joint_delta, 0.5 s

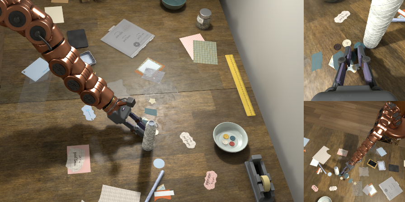R joints 56 20 -29 19 -154 7 11, 749 -371 20, 73 -43 -53, -51 -86 0, 16. Torso joints 539. Camera 553 -1121 1234, 16 58 -80, 98 -15 9

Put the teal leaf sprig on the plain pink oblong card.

R491512520487567492388500
